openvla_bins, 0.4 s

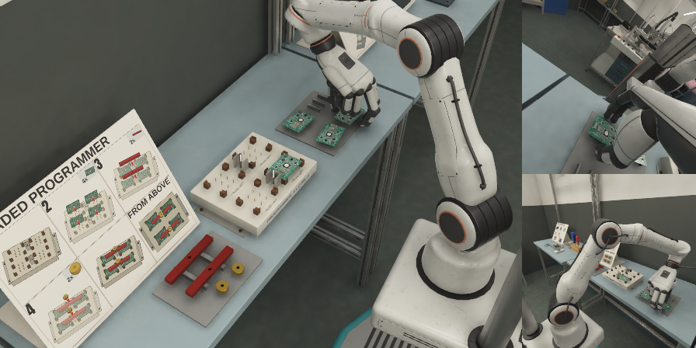R 231 -162 1691, 1 71 71, 81 41 -42, 62, tips 21 25 176, 33 109 178, 9 108 178, -14 57 94, -31 56 84. Base. Camera 1121, 0 -70 -71

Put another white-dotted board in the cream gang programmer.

128 128 128 128 128 128 94 128 133 128 128 122 128 128 122 128 128 128 128 128 128 128 128 128 128
